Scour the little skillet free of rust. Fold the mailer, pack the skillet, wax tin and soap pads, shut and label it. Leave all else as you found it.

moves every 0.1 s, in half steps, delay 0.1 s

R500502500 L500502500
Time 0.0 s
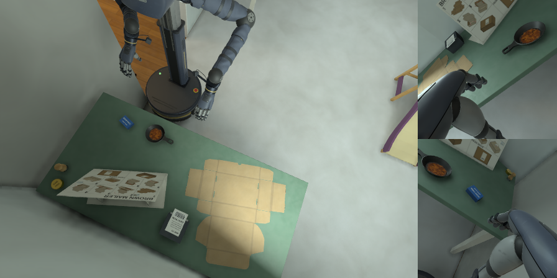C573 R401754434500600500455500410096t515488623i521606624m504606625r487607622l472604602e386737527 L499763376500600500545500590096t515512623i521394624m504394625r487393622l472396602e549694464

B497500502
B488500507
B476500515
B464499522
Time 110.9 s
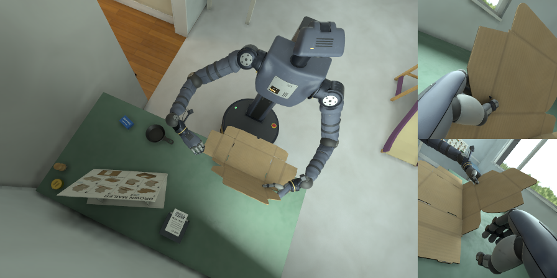C573 R495776323532590471567457439026t515527624i521568626m503568625r487568621l472570609e487762421 L585779269412533534540514590000t526454621i521444627m504453625r488454620l473452608e688780335

R503504499
L500502500
L503498495t495472483m501501499r500501500
R500502500 L506496487
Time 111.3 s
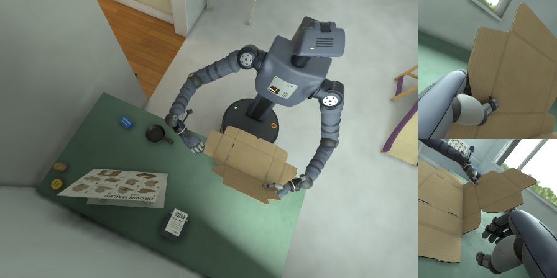C573 R495776323531591472567458439026t515527624i521568626m503568625r487568621l472570609e487762420 L585779269412533534540513590000t526454621i521444627m504453624r488455620l473452608e688780335

L511496474
L516500467
L516502463m500503499r500501500
L515504465
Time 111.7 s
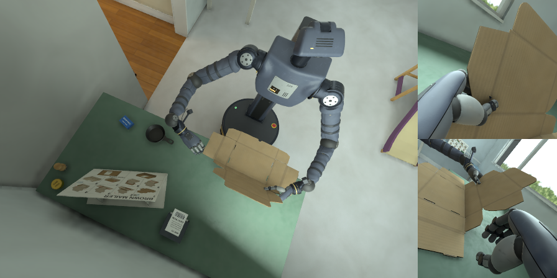C573 R495776323531591472567458439026t515527624i521568626m503568625r487568621l472570609e487762420 L587778265412533534541513590000t525454621i521444627m505452624r488455620l473452608e687779333

L511502479t495473484
L504502493
hold
hold
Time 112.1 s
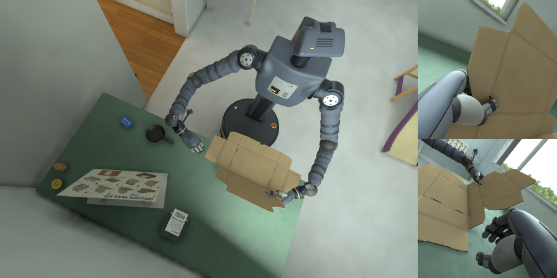C573 R495776323531591472567458439026t515527624i521568626m503568625r487568621l472570609e487762420 L589778260412533535541513590000t525454621i521444627m504452624r488456620l473452608e685778331

Lt497479489i498522491m500502499r500501500
Lt498492497i500508498m500501500r500501500
Lt500501500i500499500m500499500r500499500l500499500
Lt499502500i499498500m500498500r500497500l500498500
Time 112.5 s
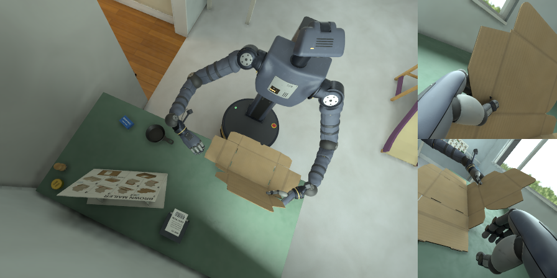C573 R495776323531591472567458439026t515527624i521568626m503568625r487568621l472570609e487762420 L589778260412533534541513590000t526455622i522443627m504452625r488457620l473452608e685778331

Lt499502500i499497500m500496500r500495500l500496500
Lt499503500i500496500m500495500r500495500l499495500
Lt494516501i500490498m500485500r499482501l499487501
Lt492524502i500484498m500482500r499477502l499478501
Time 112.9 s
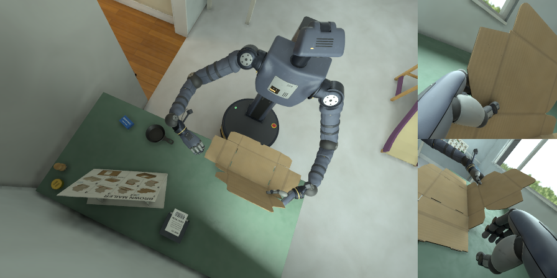C573 R495776323531591472567458439026t515527624i521568626m503568625r487568621l472570609e487762420 L589778260412533534540514590000t525458622i521439627m504447625r488452619l473447608e685778331

Lt492519502i500487498r500481502l499483501
Lt495511501m500488500r500489501l499486500
Lt497504501i500499500m500493501r500493500l501493500
hold
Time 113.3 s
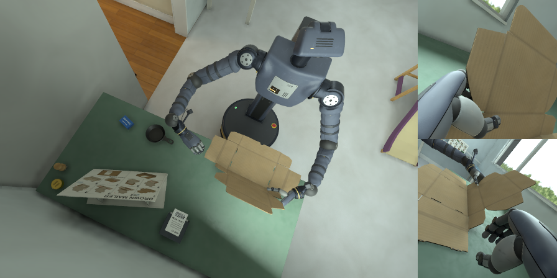C573 R495776323531591472567458439026t515527624i521568626m503568625r487568621l472570609e487762420 L589778260412533534540514590038t517480624i521425625m504428625r488429622l471426610e685778331

hold
Lt499500500
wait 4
L501502498501500498500
L499500497514500492500
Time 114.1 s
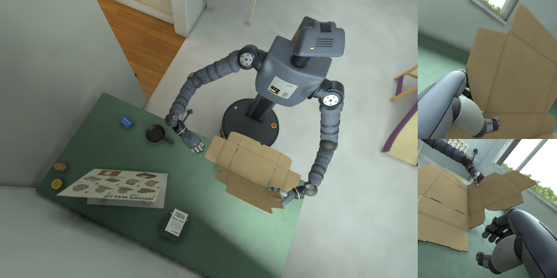C573 R495776323531591472567458439026t515527624i521568626m503568625r487568621l472570609e487762420 L589778260412533534540514590040t515481625i521426625m504426626r487426621l473423610e685778331

L500500496526500488500e519464469
L500500496533500485500
L499502494536500484500
L499502494535502486500
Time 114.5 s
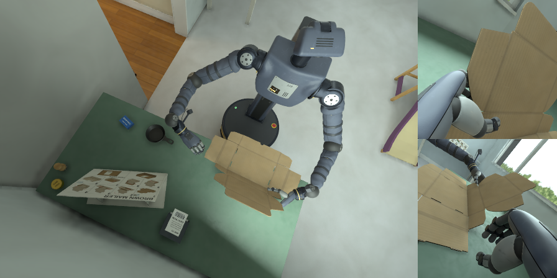C573 R495776323531591472567458439026t515527624i521568626m503568625r487568621l472570609e487762420 L589778259415534540541495591040t515481625i521426625m504426626r487425621l473423610e688772326

L499500494535502486500
L499500494535500486500
L501500494533500485500
L512500491526502488500
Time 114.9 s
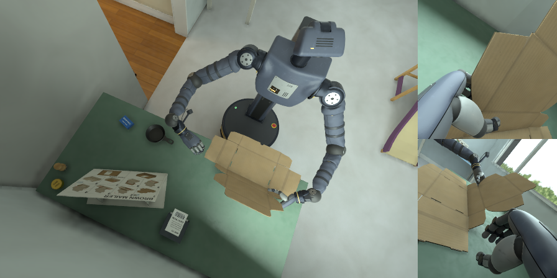C573 R495776323531591472567458439026t515527624i521568626m503568625r487568621l472570609e487762420 L589778259418530549540467586040t515481625i521426625m504426626r487425621l473423610e686767320

L527496484520502491500
L546494475510500495500
L560490469504500498500
L568490467
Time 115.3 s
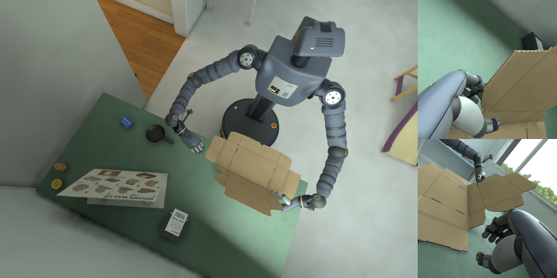C573 R495776323531591472567458439026t515527624i521568626m503568625r487568621l472570609e487762420 L594776255420528554537452579040t515481625i521426625m504426626r487425621l473423610e686762316

L568490467
L564490469499500497500
L559488480496502495500
L547486508489506488500
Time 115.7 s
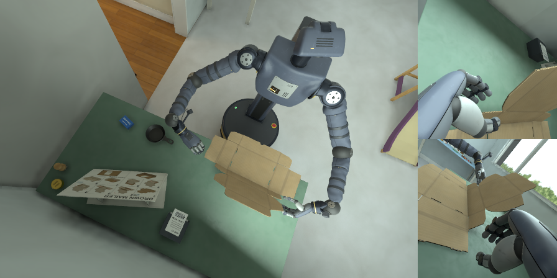C573 R495776323531591472567458439026t515527624i521568626m503568625r487568621l472570609e487762420 L609774248421528554537451579040t515481625i521426625m504426626r487425621l473423610e689758315

R501502498 L538484533481510481500
R511510483505502496500 L530484550476512478500
R518520467511504490500 L527482552474512477500
R522526457513504487500 L522484551474512477500
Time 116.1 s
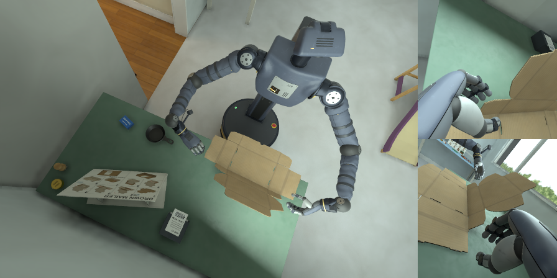C573 R496776322532591473566458438026t515527624i521568626m503568625r487568621l472570609e488762419 L618771254429544554536457583040t515481625i521426625m504426626r487425621l473423610e699754318

R522526457513504487500 L518488551474512477500e551460520
R522524457513504487500 L503492549474512477500
R523524460513504487500 L486498545474512477500
R523524460513504487500 L466506540474514477500
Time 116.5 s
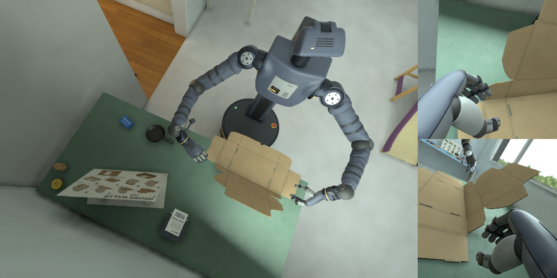C573 R502781313541589481560458432026t515527624i521568626m503568625r487568621l472570609e491764408 L622768265443566549536467587040t515481625i521426625m504426626r487425621l473423610e710746323

R520522461512504489500 L453510537474514477500
R513516475509504494500 L447512535475512475500
L446512537474512477500
L447512540474512477500
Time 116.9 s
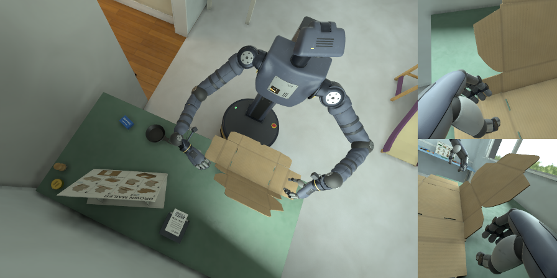C573 R506785305548587488555460427026t515527624i521568626m503568625r487568621l472570609e494764400 L614771272461584539540477589040t515481625i521426625m504426626r487425621l473423610e707746320

L447514540473512476500
L444518536474512477500
L442522537474512477500
L435530540476510478500
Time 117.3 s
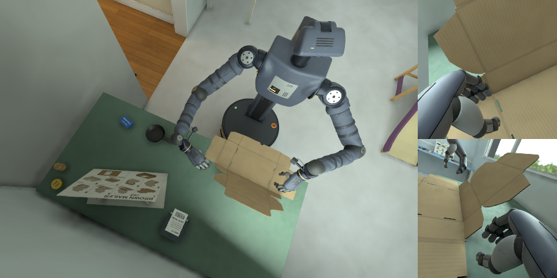C573 R506785306548587488555460427026t515527624i521568626m503568625r487568621l472570609e494764400 L603774280480595524545487589040t515481625i521426625m504426626r487425621l473423610e697750315

R500502500 L426540543478510479500
L420552545478510482500
L422554541480508483500
L452534524487506490500
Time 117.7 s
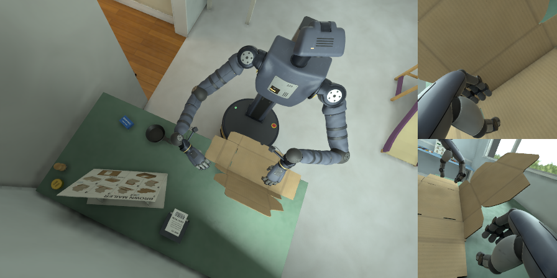C573 R506785305547587488555460427026t515527624i521568626m503568625r487568621l472570609e494764400 L588782288497600507550495586040t515481625i521426625m504426626r487425621l473423610e679757310

L485512509
L502504501500500500500
hold
R498506496 L499506497
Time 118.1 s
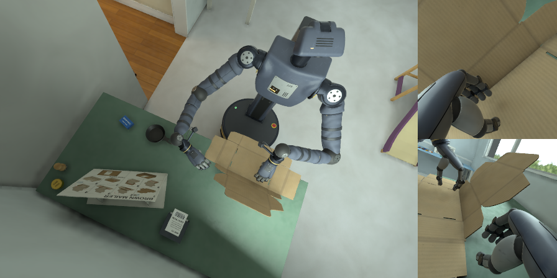C573 R506785305547587488555460427026t515527624i521568626m503568625r487568621l472570609e494764400 L582786291502600502552497585040t515481625i521426625m504426626r487425621l473423610e672760310

R492524479501498498500 L495520490
R494540461503498495500 L491536480
R510536457 L494540480e500502500
R530522462501498498500 L495536485
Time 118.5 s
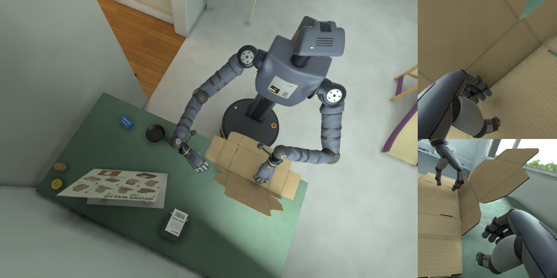C573 R505790301549586489555459427026t515527624i521568626m503568625r487568621l472570609e497763394 L581790289502600502552497585040t515481625i521426625m504426626r487425621l473423610e672761310

R542508470 L497528493
R548502476 L500524500
R533504485 L501522503m500499500
hold
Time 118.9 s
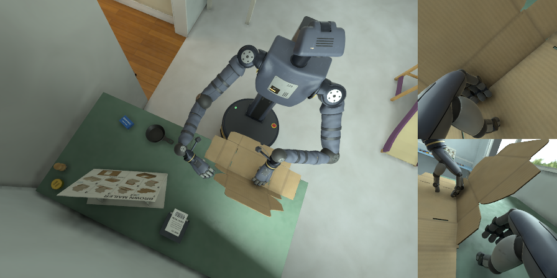C573 R514792294550586490555459427026t515527624i521568626m503568625r487568621l472570609e501763388 L580795287501600501552499586039t515481625i521427625m504427625r487425621l473423610e672762311

L502522501i500498501
hold
Li501497501m500498501
Li501496501
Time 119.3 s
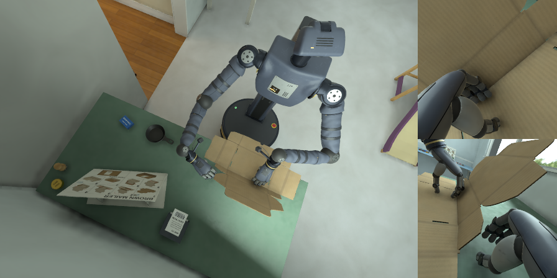C573 R515792294550586490555459427026t515527624i521568626m503568625r487568621l472570609e502764388 L580795287500600501552499586039t515481625i521428625m504426625r487425621l473423610e672762311

R498504496
Lt500499500i501495501
R499504494 Lm500498501
Li501494501
hold
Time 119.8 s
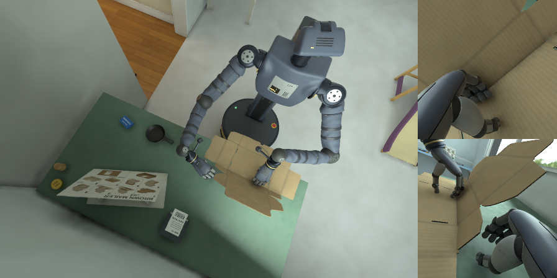C573 R515792294550586490555459427026t515527624i521568626m503568625r487568621l472570609e502764387 L580795287500600501552499586039t515481625i521428625m504426625r487425621l473423610e672762311

Li501494501
R501502503 L502526504501502498500i501493501m499498501
R505498515502498497500 L502532504494502501500
R508494521505494496500 L502534504494500501500
R511494521504492498500 L503536502t501499500i500499500m500499500
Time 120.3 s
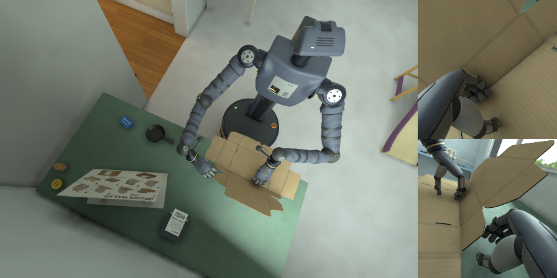C573 R516791296551585491555459428026t515527624i521568626m503568625r487568621l472570609e501764389 L579795287499600498553503585042t514481624i522422626m503425626r487425621l473423610e673762311

R516494519501490498500 L503536499i499504499m501501499
R522490521500488500500 Li499502499
R531486519499490502500i501499499 Lt502495500i499504499m500503499
R542484516497490505500 Lt503489499i500505499m500504499
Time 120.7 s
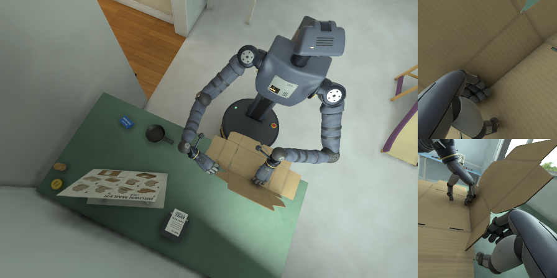C573 R520788302552585495561459432026t515527624i520567626m503568625r487568621l472570609e500766392 L579795287499600498552502585041t513481623i521424625m504425625r487425621l473423610e673762311

R546484512496494510500e492504521 Lt503485498i500507499m500504499
R551484506497502512500i500502500e491502522 Lt503487499
R551486501503510511500i500502501 Li500502500m500501500
R552488497506516509500i500502501 Lt503492500i500499501m500499501
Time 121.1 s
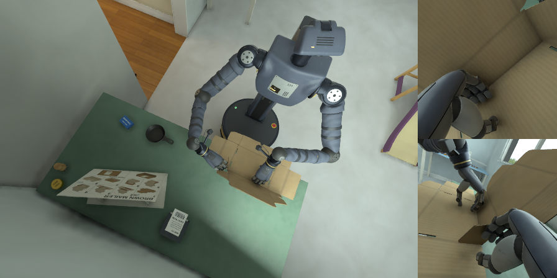C573 R531784305545589494565463433025t515527624i521566625m503568625r487568621l472570609e499767397 L580795288499600499553501585033t513478623i521430624m504430624r487425621l473423610e673762311

R550492488509524508500i500502501 Lt502503502i500495501m500496501
R548496483510528506500m501501500 Lt503505502
R543498477510530506500i500499500m501501501 Li500495501
R539502472510530506500i500499500 Lt504504502i500499500
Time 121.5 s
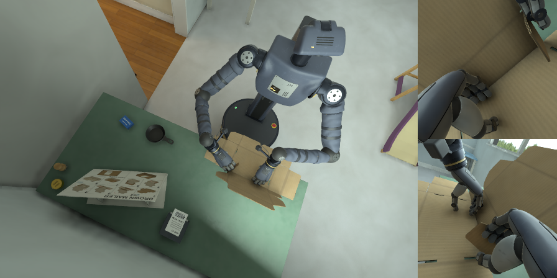C573 R541781303538592492553471420026t515526624i521568626m504566625r487568621l472570609e499768399 L579795287499600498552502585038t513480624i521426625m504426625r487425621l473423610e673762311

R536506468510530506500
R534510465510532504500m500501500
R524508470506526501500 Lt504503501
R509506482m500502500 Lt504503501
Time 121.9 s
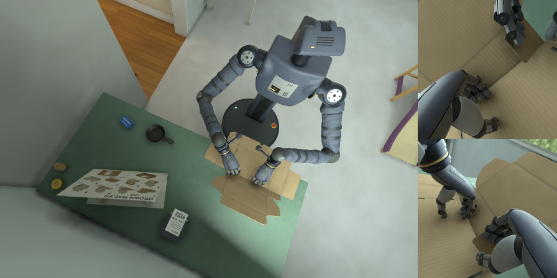C573 R549782297533594490534479408025t515526624i521567626m504567625r487568621l472570609e501769395 L579795287499600498552502585039t514480624i521426625m504426625r487425621l473423610e673762311

Lt505504501
hold
hold
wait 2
R499508494 Lt505503502
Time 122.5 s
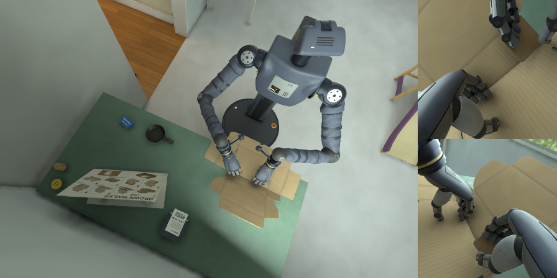C573 R549782296532594490532479407026t515526624i521567626m504568625r487568621l472570609e502769394 L579795287499600498552502585040t514481624i521426625m504426625r487425621l473423610e673762311

hold
Rm499500500
hold
Rm500499500 Lt506504501
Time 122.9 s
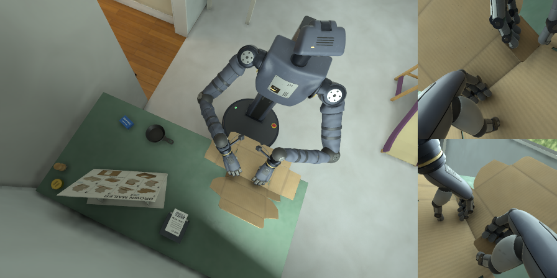C573 R549782296532594490532479407026t515526624i521567626m504568625r487568621l472570609e503769394 L579795287499600498552502585039t514480625i521426625m504426625r487425621l473423610e673762311

Rm500499500
hold
R495506497 L499538502 B499500501
R493506493 L496538500 B497500503
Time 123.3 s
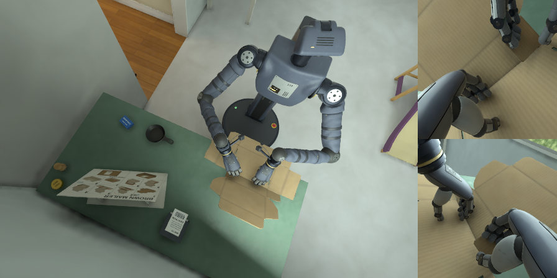C573 R549782296532594490532479408026t515526624i521567626m504567625r487568621l472570609e503770394 L579795287499600498552502585040t515481625i521426625m504426625r487425621l473423610e673762311

R489506488500502500500 L493538496497500501500t506503500 B495500506
R487504487 L490538494497502501500 B494500508
R483504485500502500500 L487536490 B492500510
R477504483501504498500 L481536488498502499500 B490500512
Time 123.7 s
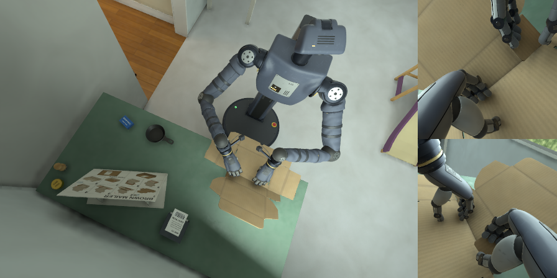C573 R550782295532594490533479408025t515526624i521567626m504567625r487568621l472570609e504769394 L580795287499600498552502585040t518481624i521426625m504426625r487425621l473423610e673762313

R473504483 L476536485498502499500t501504501 B489500514
R468504483502504501500 L473534483498504499500 B487500515
R467506482502506501500 L469534481497504498500t497505501 B486500516
R464506482500506500500 L468534480497504498500t495505502 B485500518
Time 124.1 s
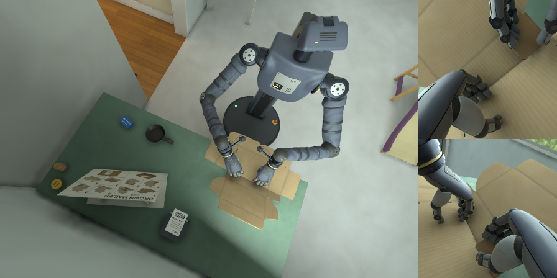C573 R552782294532594491533479408025t515526624i521567626m504567625r487567621l472570609e506768393 L582795286499600499551502586038t521480624i521426625m504426625r487425621l473423610e674762319

R459506482500506500500 L467534477498506499500t494506502 B485500519
R458504481500506500500 L465534476498506499500t492507502 B484500519
R456504480500508500500 L465536473497506498500t490508501 B484500519
R455506481500508500500 L464536475497508498500t488508501 B484500520
